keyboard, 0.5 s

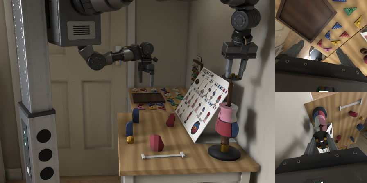R 361 220 1056, -1 97 24, -100 0 -6, 37. L 54 415 1724, 0 100 0, 53 0 -85, 110. Base. Camera 556, 0 26 96, 100 -1 0

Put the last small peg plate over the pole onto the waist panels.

R> f17 s1 x10
